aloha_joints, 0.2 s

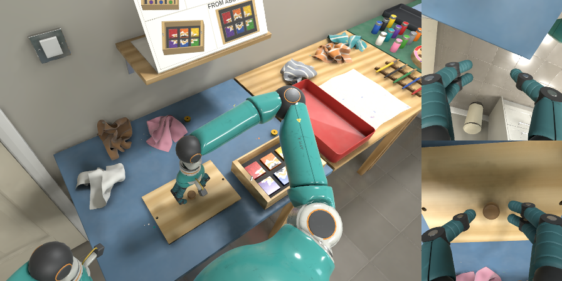R joints 137 62 -91 122 106 -78 -3, 415 -83 43, 0 0 -100, 0 100 0, 49, tips 0 -34 145, 12 33 146, -12 33 146. L joints 63 107 -7 144 -64 91 -94, 312 279 72, 0 0 -100, -95 -33 0, 58, tips 0 38 146, 12 -37 147, -12 -38 147. Torso joints 313. Base. Camera 33 137 862, 50 -38 -78, -56 -82 3
[1.095, 1.864, -0.127, 2.512, -1.112, 1.590, -1.648, 0.46, 0.000, 0.038, 0.146, 0.012, -0.037, 0.147, -0.012, -0.038, 0.147, 2.396, 1.075, -1.584, 2.128, 1.857, -1.368, -0.056, 0.39, 0.000, -0.034, 0.145, 0.012, 0.033, 0.146, -0.012, 0.033, 0.146, 0.313, 0.000, 0.000, 0.000]

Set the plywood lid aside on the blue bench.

[1.095, 1.863, -0.127, 2.512, -1.112, 1.591, -1.648, 0.46, 0.000, 0.038, 0.146, 0.012, -0.037, 0.147, -0.012, -0.037, 0.147, 2.378, 1.073, -1.592, 2.133, 1.834, -1.356, -0.052, 0.40, 0.000, -0.034, 0.145, 0.012, 0.033, 0.146, -0.012, 0.033, 0.146, 0.313, 0.000, 0.000, 0.000]
